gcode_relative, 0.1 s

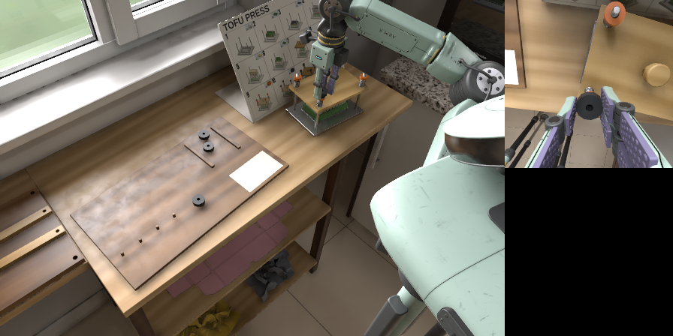R 683 -53 161, -1 0 -100, 40 -91 0, 29. Base. Camera -39 484 864, 59 -27 -76, -41 -91 1

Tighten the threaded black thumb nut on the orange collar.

G91 G1 X0.0 Y0.0 Z0.0 A0.1 B0.0 C-11.6 S23.3
